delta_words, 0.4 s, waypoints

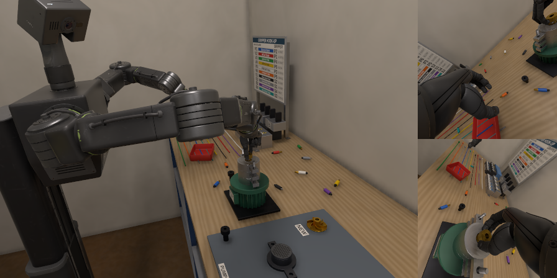R 94 412 855, 0 100 -3, 27 3 96, 20, tips 13 23 104, 20 55 104, 6 57 105, -8 33 49, -18 33 44. L -74 363 1099, 0 100 0, -98 0 -22, 38, tips 12 -14 104, 20 -65 106, 6 -65 106, -9 -34 55, -18 -33 50. Base. Camera 604, -3 37 93, 100 9 0

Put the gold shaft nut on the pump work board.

R right 1 up 2 tipaway 2 ccw 48 tipleft 1 close 15t500516495i498493499m499491497r500501499l500501499 L right 1 tipaway 0 open 1t500500500i500499500r500500499l499500499 B500500500
